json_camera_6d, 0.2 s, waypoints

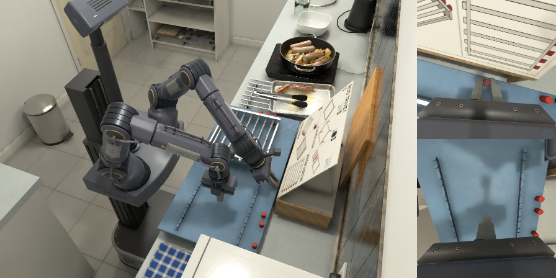R 42 208 1213, 4 69 73, 93 24 -29, 0. L 253 166 1313, 57 64 51, -21 72 -66, 15. Base. Camera 1164, -5 -69 -73
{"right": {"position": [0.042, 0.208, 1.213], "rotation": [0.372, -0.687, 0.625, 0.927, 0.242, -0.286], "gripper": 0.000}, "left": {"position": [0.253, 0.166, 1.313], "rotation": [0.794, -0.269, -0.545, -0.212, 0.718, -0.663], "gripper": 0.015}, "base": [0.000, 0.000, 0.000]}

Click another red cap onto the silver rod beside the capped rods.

{"right": {"position": [0.042, 0.208, 1.213], "rotation": [0.372, -0.685, 0.626, 0.927, 0.242, -0.286], "gripper": 0.000}, "left": {"position": [0.250, 0.135, 1.299], "rotation": [0.823, -0.273, -0.498, -0.187, 0.698, -0.692], "gripper": 0.000}, "base": [0.000, 0.000, 0.000]}
